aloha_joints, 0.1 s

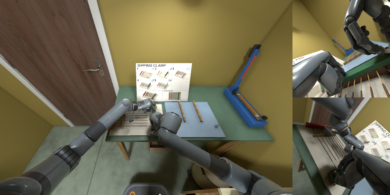R joints 11 36 -50 128 7 -76 40, 460 -54 72, -1 -4 -100, 91 41 -3, 24, tips 17 26 123, 25 67 125, 6 67 125, -13 40 66. L joints 26 24 -34 86 94 -39 -65, 599 -51 52, 20 -58 -79, -26 75 -61, 0, tips 23 -43 81, 23 -47 124, 6 -44 75, -13 -40 67. Torso joints 712. Base. Head 0 46. Camera 155 0 649, 69 0 -73, 0 -100 0
[0.455, 0.414, -0.594, 1.494, 1.647, -0.680, -1.126, 0.00, 0.023, -0.043, 0.081, 0.023, -0.047, 0.124, 0.006, -0.044, 0.075, -0.013, -0.040, 0.067, 0.193, 0.633, -0.876, 2.228, 0.130, -1.321, 0.693, 0.25, 0.017, 0.026, 0.123, 0.025, 0.067, 0.125, 0.006, 0.067, 0.125, -0.013, 0.040, 0.066, 0.712, 0.000, 0.000, 0.000, 0.001, 0.798]

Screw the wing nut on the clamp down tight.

[0.456, 0.412, -0.596, 1.484, 1.647, -0.682, -1.132, 0.00, 0.023, -0.044, 0.080, 0.023, -0.044, 0.123, 0.006, -0.044, 0.075, -0.013, -0.040, 0.067, 0.213, 0.633, -0.857, 2.266, 0.159, -1.373, 0.689, 0.25, 0.017, 0.026, 0.123, 0.025, 0.066, 0.124, 0.006, 0.067, 0.125, -0.013, 0.040, 0.066, 0.712, 0.000, 0.000, 0.000, 0.001, 0.798]
